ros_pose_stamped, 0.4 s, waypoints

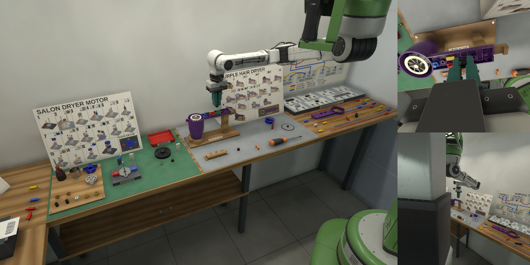R 857 18 198, 0 0 -100, -56 -83 0, 13. Base. Camera 290 1051 793, 46 -70 -55, -85 -53 -3
pose: {position: {x: 0.8567, y: 0.0177, z: 0.1982}, orientation: {x: -0.955, y: 0.296, z: 0.003, w: 0.002}}
gripper: {position: 0.0129}
base: {forward: 0.0000, left: 0.0000, turn_left: 0.000}

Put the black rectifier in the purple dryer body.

pose: {position: {x: 0.8569, y: 0.0160, z: 0.1921}, orientation: {x: -0.954, y: 0.298, z: 0.000, w: -0.001}}
gripper: {position: 0.0000}
